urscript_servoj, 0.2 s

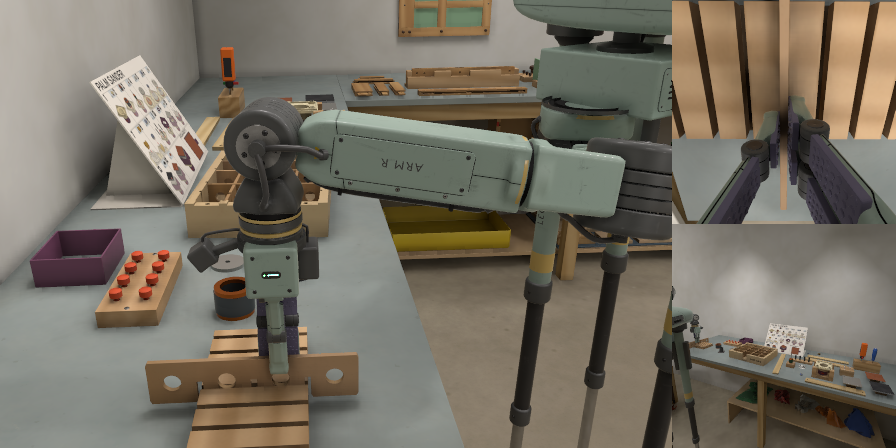R joints -49 104 83 85 77 98 -8, 783 47 64, 0 0 -100, -50 -87 0, 5. Torso joints 596. Base. Camera 1038 568 455, -50 -78 -38, -84 54 -1
servoj([-0.8508, 1.8090, 1.4534, 1.4859, 1.3413, 1.7050, -0.1425])
rq_move(244)
set_torso([0.596])
set_base([0.000, 0.000, 0.0000])

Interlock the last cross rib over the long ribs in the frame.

servoj([-0.8457, 1.8341, 1.4348, 1.4650, 1.3206, 1.7290, -0.1352])
rq_move(255)
set_base([0.000, 0.000, -0.0001])
